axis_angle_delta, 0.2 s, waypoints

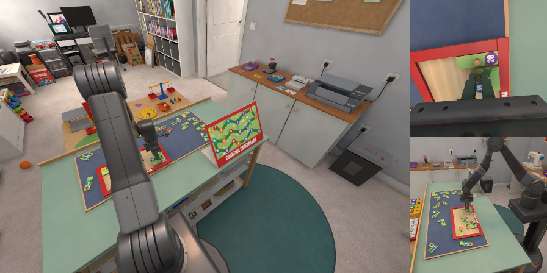R 544 -188 811, 0 0 -100, -100 9 0, 10. Base. Head -38 44. Camera -102 -51 1538, 57 -44 -69, -61 -79 0

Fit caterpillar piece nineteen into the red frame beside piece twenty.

position: 0.0 0.0 -0.6; gripper: 0.0
base: 0.0 0.0 0.0
head: 0.2 0.0
